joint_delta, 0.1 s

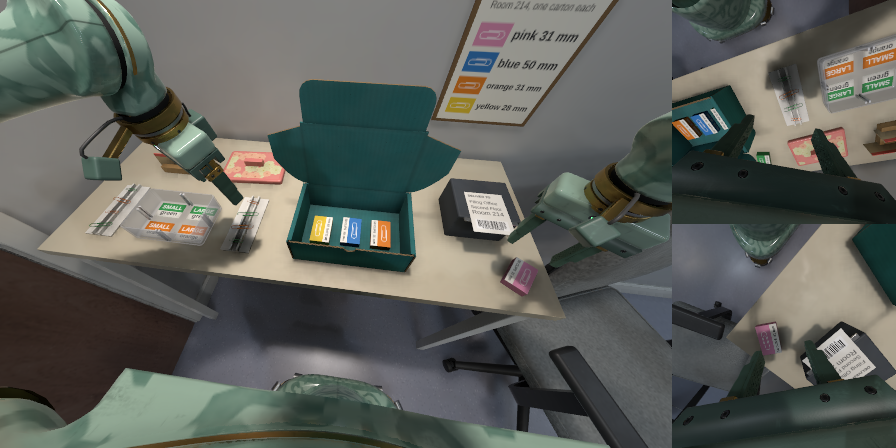R joints 115 72 -95 130 -122 109 -124, 420 -298 106, 3 1 -100, 55 84 2, 56. L joints 108 64 -79 128 131 -113 72, 451 246 149, 13 -8 -99, 50 86 0, 80. Torso joints 194. Base. Camera 204 9 434, 56 7 -83, 12 -99 0

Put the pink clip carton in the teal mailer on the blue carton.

R503551493486493516462500 L499500500499499500499500 B500500500
